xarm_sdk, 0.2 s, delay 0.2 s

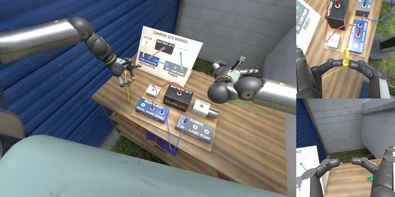R 639 -257 296, 92 -36 -17, -37 -93 -4, 24, tips 0 -21 129, 23 101 131, 0 20 130, -23 102 129. L 527 198 192, 4 -51 -86, -99 7 -9, 8, tips 0 14 127, 23 -103 129, 0 -12 130, -23 -103 128. Base. Head 13 56. Camera 124 16 678, 54 12 -83, 22 -98 0
right.set_servo_cartesian([639.4, -256.5, 296.3, -166.8, -79.8, -34.5])
right.set_gripper_position(158)
right.move_thumb(0.0, -21.5, 128.8)
right.move_index(23.0, 100.5, 131.0)
right.move_middle(0.0, 19.7, 130.3)
right.move_ring(-23.0, 102.3, 129.3)
left.set_servo_cartesian([526.7, 198.1, 191.5, -174.2, -30.6, -97.1])
left.set_gripper_position(56)
left.move_thumb(0.0, 14.3, 127.2)
left.move_index(23.0, -102.8, 129.0)
left.move_middle(0.0, -11.7, 130.3)
left.move_ring(-23.0, -103.0, 128.2)
base.move(0.0, 0.0, 0.0)
head.move(12.8, 56.1)

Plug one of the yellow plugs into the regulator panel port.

right.set_servo_cartesian([639.4, -256.3, 296.4, -167.1, -79.8, -34.2])
right.set_gripper_position(160)
right.move_thumb(0.0, -21.7, 128.7)
right.move_index(23.0, 103.8, 127.8)
right.move_middle(0.0, 20.3, 130.2)
right.move_ring(-23.0, 102.1, 129.6)
left.set_servo_cartesian([481.0, 140.4, 160.0, -178.2, -47.4, -94.2])
left.set_gripper_position(0)
left.move_thumb(0.0, 1.5, 120.1)
left.move_index(23.0, -102.8, 129.1)
left.move_middle(0.0, 10.9, 114.3)
left.move_ring(-23.0, -102.8, 128.4)
base.move(0.1, 0.0, 0.0)
